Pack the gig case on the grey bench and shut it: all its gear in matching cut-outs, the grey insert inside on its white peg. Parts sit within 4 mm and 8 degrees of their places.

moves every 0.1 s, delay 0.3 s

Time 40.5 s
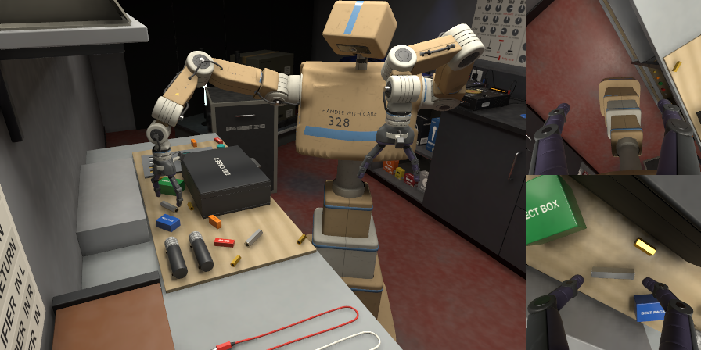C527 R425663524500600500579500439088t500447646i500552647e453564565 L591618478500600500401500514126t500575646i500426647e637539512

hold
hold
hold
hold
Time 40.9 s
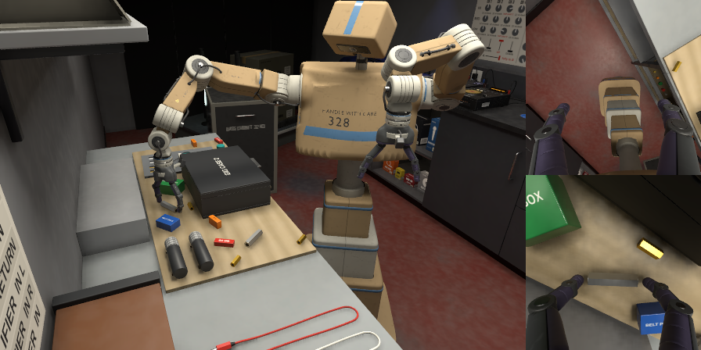C527 R425666524500600499579499439088t500447646i500552647e453565564 L591618478500600500401500514126t500575646i500426647e637539512

R501498501
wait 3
Rt500507500i500489500
hold
Ri500489500
Rt500507500i500496500
Rt500499500i500496499
Rt500506500i500487498
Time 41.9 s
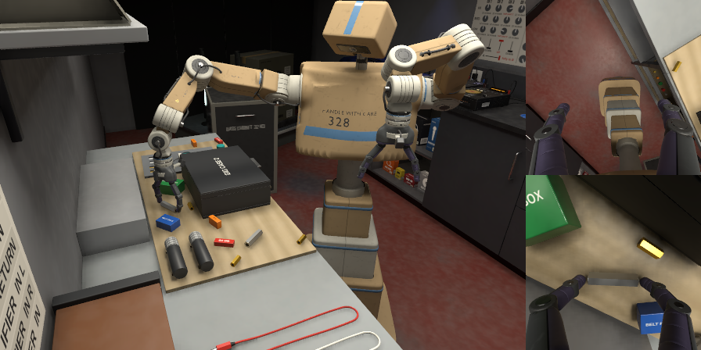C527 R425666524500600499579499439074t500453646i500544647e453565564 L591618478500600500401500514126t500575646i500426647e637539512

Rt500511499i500477496
Rt500514498i500478496
R501493502t500519498i500476496
R501485502i500477496
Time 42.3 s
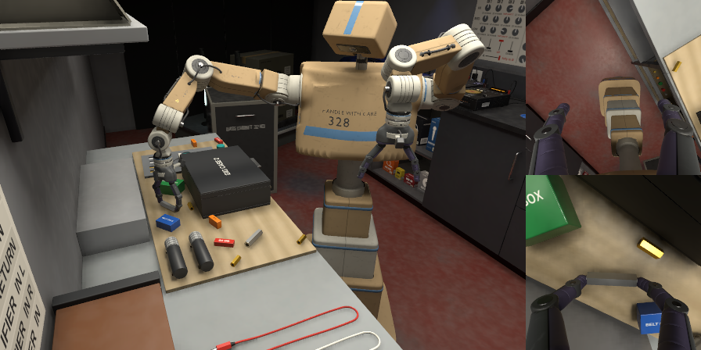C527 R425666524500600499579499439070t500454646i500540646e453565564 L591618478500600500401500514126t500575646i500426647e637539512

R500479505500499500500t500516498i500478496
R497478512501496500500t500515499i500479497
R496482516501495500500t500514499i500480497
R497488513501496500500t500513499i500481497
